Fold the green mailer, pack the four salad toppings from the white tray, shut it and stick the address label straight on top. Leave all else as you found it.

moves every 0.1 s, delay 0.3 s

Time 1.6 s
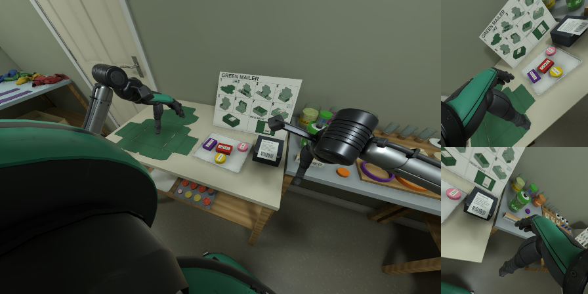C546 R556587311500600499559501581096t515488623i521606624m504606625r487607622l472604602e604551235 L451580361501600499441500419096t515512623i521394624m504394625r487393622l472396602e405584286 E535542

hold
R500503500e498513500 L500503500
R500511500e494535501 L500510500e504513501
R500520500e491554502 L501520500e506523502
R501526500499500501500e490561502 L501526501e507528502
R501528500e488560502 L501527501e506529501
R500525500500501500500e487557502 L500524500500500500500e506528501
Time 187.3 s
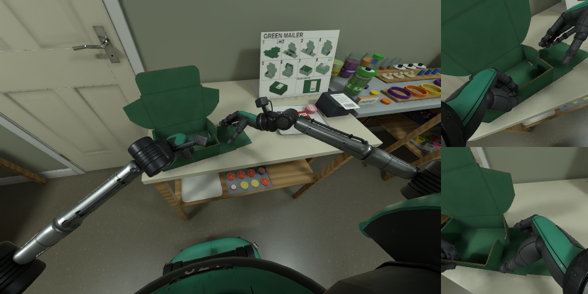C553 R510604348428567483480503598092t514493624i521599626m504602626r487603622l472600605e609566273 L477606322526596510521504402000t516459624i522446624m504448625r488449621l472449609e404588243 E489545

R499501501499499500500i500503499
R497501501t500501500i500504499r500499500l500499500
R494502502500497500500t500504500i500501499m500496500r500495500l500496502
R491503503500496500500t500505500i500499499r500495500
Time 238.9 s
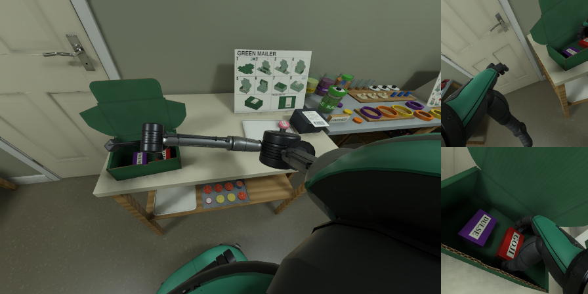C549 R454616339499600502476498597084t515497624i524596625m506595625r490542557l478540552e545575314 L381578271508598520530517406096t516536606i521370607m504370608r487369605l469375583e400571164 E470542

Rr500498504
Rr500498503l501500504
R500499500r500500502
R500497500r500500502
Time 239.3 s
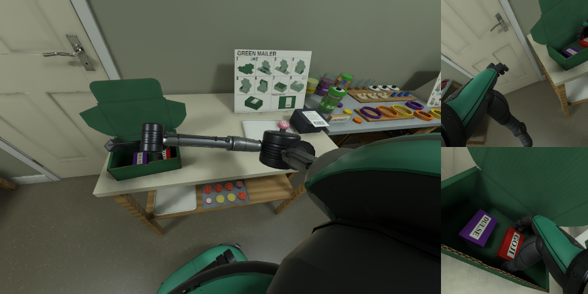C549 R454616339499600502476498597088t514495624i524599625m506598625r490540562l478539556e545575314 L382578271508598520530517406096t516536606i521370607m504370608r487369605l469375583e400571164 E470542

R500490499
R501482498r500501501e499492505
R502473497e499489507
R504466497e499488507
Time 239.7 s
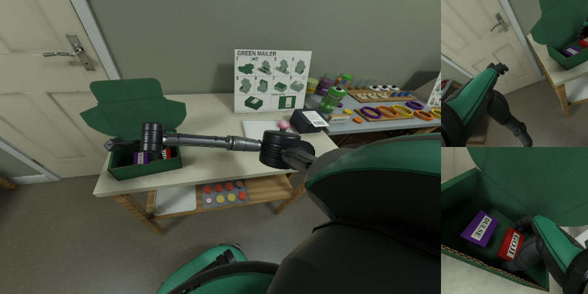C549 R454615339499600502476498597088t514495624i524599625m506598625r490539565l479539559e545575314 L382578270508598520530517406096t516536606i521370607m504370608r487369605l469375583e400571164 E470542

R510461497e503488507
R518461497e510488507
R531467499e523489506
R542475503e536490504
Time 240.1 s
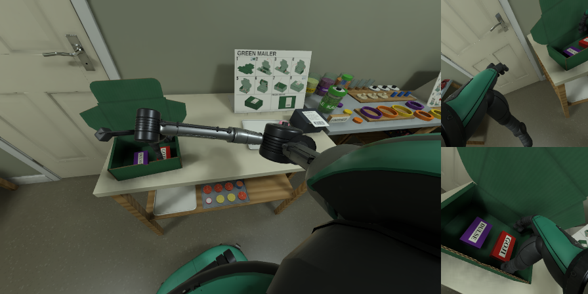C549 R455603338499600502475498597088t514495624i524599625m506598625r490540566l479539559e545572317 L382578271508598520530517406096t516536606i521370607m504370608r487369605l469375583e400571164 E470542

R553483508e551489499
R560490512499498499500e562487493
R564495515499494499500e572480486
R565499517499490499500t500501500i500499500e578471478
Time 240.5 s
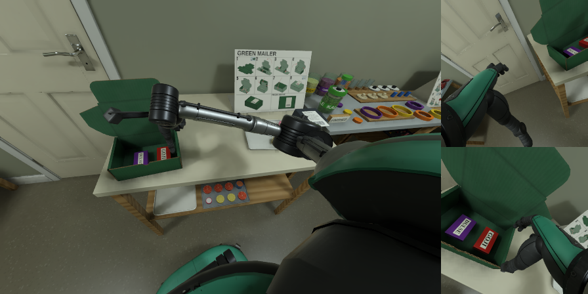C549 R472590338499600503475497597088t515495624i524599625m506598625r490540566l479539559e560566319 L382578270508598520530517406096t516536606i521370607m504370608r487369605l469375583e400571164 E470542

R564501517500485500500t501506501i500497501m500497500e580458467
R562501516500481500500t500502500i500498500m500498500e575445458
R562501516499478499500m500499500
R562501516499476499500t500501500i500499500m500498500
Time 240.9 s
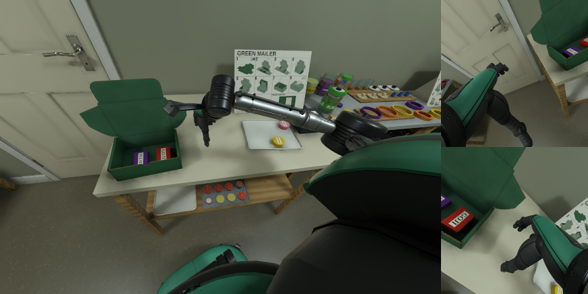C549 R495588343499600502465498594087t515496624i524598625m506598625r490540566l479539559e584559313 L381578270508598520530517406096t516536606i521370607m504370608r487369605l469375583e400571164 E470542

R560501515499477500500t500503500
R558501515499478500500t500501500i500499500m500499500e517453462
R556500516500479500500t500503500i500499500m500499500e510472471
R554500516500479501500t500499500i500499500e508487478
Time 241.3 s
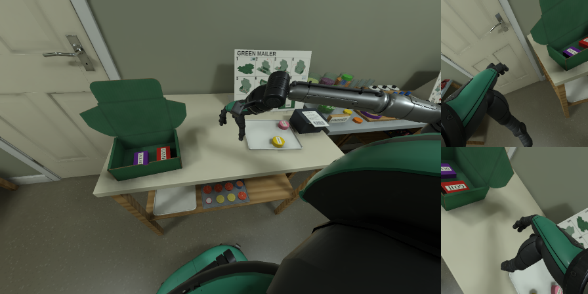C549 R524589350500600501434499575081t515499625i524596626m506595625r490540566l479539559e612527289 L381578271508598520530517406096t516536606i521370607m504370608r487369605l469375583e400571164 E470542

R554502514500479501500t501500500e506499486
R554506513499480500500t500504500i500498500m500497500e505507492
R551512512499483500500t500501500i500499500m500498500
R547519511499487500500t500503500m500498500
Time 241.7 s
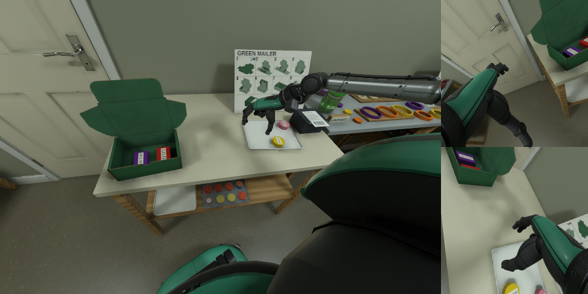C549 R547589356498600501415498553079t515500624i524595626m506594625r490540566l479539559e615520279 L381578271508598520530517406096t516536606i521370607m504370608r487369605l469375583e400571164 E470542

R540523509500492500500t500499500i500499500m500500501
R532525506500496499500m500501500
R523522504m500501500
R515516502
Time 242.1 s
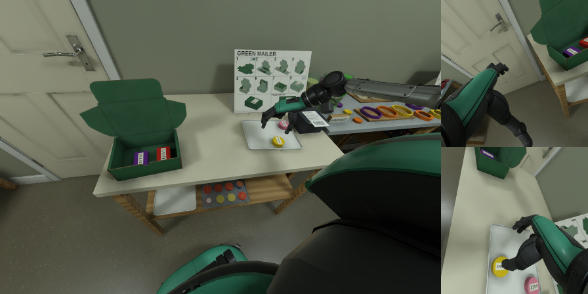C549 R565595360498600500407498538075t515503625i524594626m506592625r490540566l479539559e616523279 L381578271508598520530517406096t516536606i521370607m504370608r487369605l469375583e400571164 E470542

R508509501
Rm500499500
R501500500
hold
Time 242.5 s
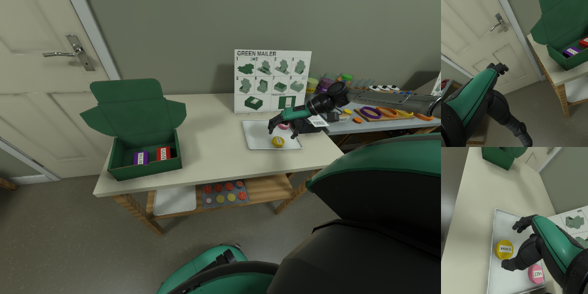C549 R574603362498600500407498536076t515502625i524593626m506593625r490540566l479539559e616525281 L381578271508598520530517406096t516536606i521370607m504370608r487369605l469375583e400571164 E470542

hold
R500504500
R501510501500499500500
R502517501
R502521501500498500500
R501521500
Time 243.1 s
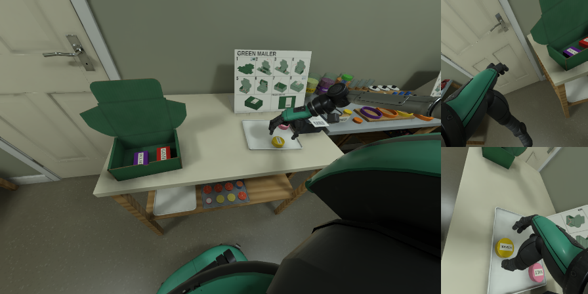C549 R575604362499600501407499536076t515502625i524593626m506592625r490540566l479539559e616526281 L381578271508598520530517406096t516536606i521370607m504370608r487369605l469375583e400571164 E470542

R501518500t500502500i500498500m500497500
R500511500t500504500i500496500m500495500
R500506500t500504500i500496500m500495500
Rt500504500i500496500m500495500
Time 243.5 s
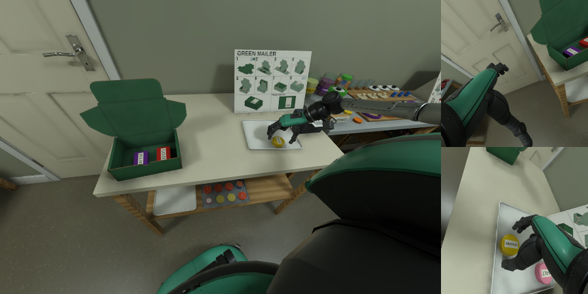C549 R575612362499600500406499534076t515502625i524593626m506592625r490540566l479539559e615529284 L381578271508598520530517406096t516536606i521370607m504370608r487369605l469375583e400571164 E470542

Rt500504500i500496500m500495500
Rt500504500i500496500m500495500
Rt500504500i500496500m500495500
Rt500504500i500496500m500495500
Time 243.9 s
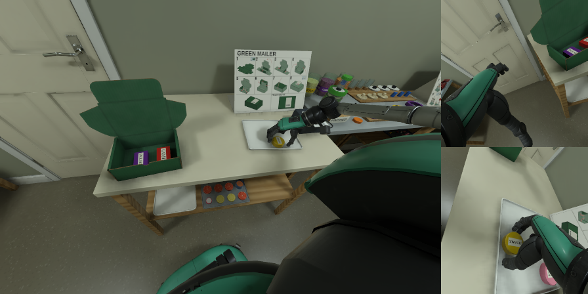C549 R575615362499600501406499534067t515506625i523588626m506587625r490540566l479539559e614530285 L381578271508598520530517406096t516536606i521370607m504370608r487369605l469375583e400571164 E470542

Rt500504500i500496500m500495500
Rt500504500i500495500m500495500
Rt500504500i500495500m500495500
Rt500499500i500495500m500499500
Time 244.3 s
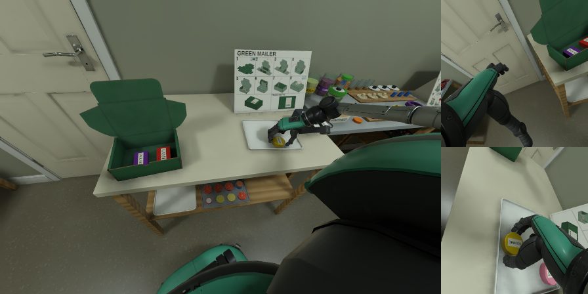C549 R575615362499600501406499534055t515511625i523583626m506580626r490540566l479539559e614530285 L381578271508598520530517406096t516536606i521370607m504370608r487369605l469375583e400571164 E470542

Ri500495500
Ri500495500
Ri500494500
Rt500504500i500499500m500498500
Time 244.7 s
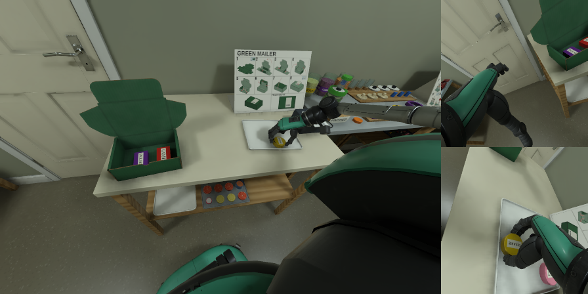C549 R575615362499600501406499534050t515513625i523577626m506577626r490540566l479539559e614530285 L381578271508598520530517406096t516536606i521370607m504370608r487369605l469375583e400571164 E470542

Rt500512499i500497499m500495499r500500498l500500499
Rt501519498i499494499m500492498r500500497l500500497
R500496500t501519497i499492498m500492497
R500491500t501519497i499490498m500490497r500500497
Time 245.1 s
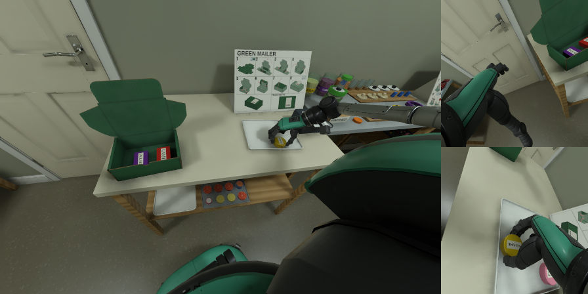C549 R575615362499600501406499534049t515511625i524573626m506576626r490540566l479539559e614530285 L381578271508598520530517406096t516536606i521370607m504370608r487369605l469375583e400571164 E470542

R499484500i499489498m500489497r500500497l501501498
R497477499l501501498
R493468498r499500497l500501498
R487463497
